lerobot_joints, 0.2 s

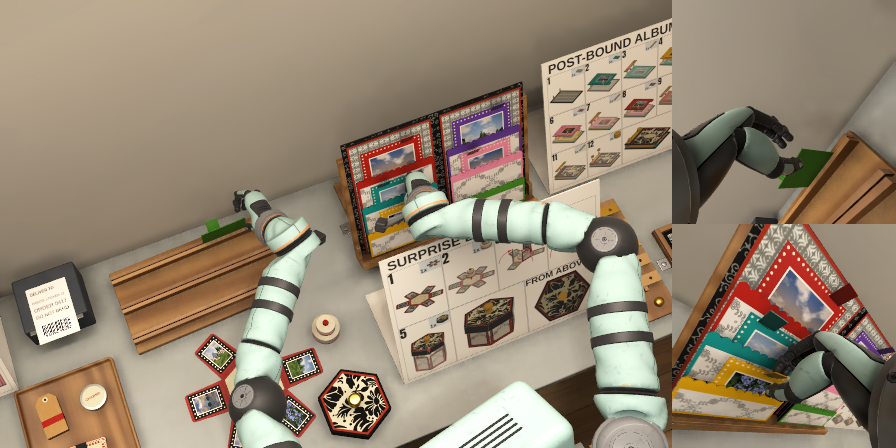R joints 103 48 -97 85 82 -80 118, 656 -166 156, 8 -1 -100, 91 -41 8, 15, tips 11 18 105, 18 43 102, 4 50 105. L joints 80 19 -50 46 31 -75 67, 760 129 124, 27 35 -90, -96 0 -29, 24, tips 13 -21 105, 20 -58 105, 5 -58 106. Torso joints 211. Base. Camera 11 247 1676, 39 -16 -91, -38 -93 0
{"right_j1.pos": 103.0, "right_j2.pos": 48.1, "right_j3.pos": -97.1, "right_j4.pos": 84.6, "right_j5.pos": 81.7, "right_j6.pos": -79.8, "right_j7.pos": 117.8, "right_grip.pos": 19, "right_thumb_x.pos": 10.6, "right_thumb_y.pos": 18.4, "right_thumb_z.pos": 104.9, "right_index_x.pos": 18.2, "right_index_y.pos": 43.0, "right_index_z.pos": 101.9, "right_middle_x.pos": 3.8, "right_middle_y.pos": 50.0, "right_middle_z.pos": 105.4, "left_j1.pos": 79.7, "left_j2.pos": 19.1, "left_j3.pos": -50.5, "left_j4.pos": 46.5, "left_j5.pos": 31.1, "left_j6.pos": -74.7, "left_j7.pos": 66.7, "left_grip.pos": 30, "left_thumb_x.pos": 12.6, "left_thumb_y.pos": -20.9, "left_thumb_z.pos": 104.6, "left_index_x.pos": 19.9, "left_index_y.pos": -57.7, "left_index_z.pos": 105.4, "left_middle_x.pos": 4.9, "left_middle_y.pos": -57.5, "left_middle_z.pos": 105.5, "t1.pos": 210.6, "forward.pos": 0.0, "left.pos": 0.0, "turn_left.pos": 0.0}

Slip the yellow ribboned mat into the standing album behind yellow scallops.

{"right_j1.pos": 103.1, "right_j2.pos": 48.1, "right_j3.pos": -97.0, "right_j4.pos": 84.5, "right_j5.pos": 81.9, "right_j6.pos": -79.9, "right_j7.pos": 117.6, "right_grip.pos": 19, "right_thumb_x.pos": 10.1, "right_thumb_y.pos": 18.5, "right_thumb_z.pos": 104.9, "right_index_x.pos": 18.1, "right_index_y.pos": 41.6, "right_index_z.pos": 101.6, "right_middle_x.pos": 4.5, "right_middle_y.pos": 50.2, "right_middle_z.pos": 104.7, "left_j1.pos": 79.7, "left_j2.pos": 18.7, "left_j3.pos": -51.1, "left_j4.pos": 43.6, "left_j5.pos": 30.2, "left_j6.pos": -71.4, "left_j7.pos": 65.7, "left_grip.pos": 16, "left_thumb_x.pos": 12.5, "left_thumb_y.pos": -26.8, "left_thumb_z.pos": 104.6, "left_index_x.pos": 19.9, "left_index_y.pos": -51.8, "left_index_z.pos": 105.4, "left_middle_x.pos": 5.5, "left_middle_y.pos": -51.7, "left_middle_z.pos": 105.5, "t1.pos": 210.6, "forward.pos": -0.1, "left.pos": 0.0, "turn_left.pos": 0.0}
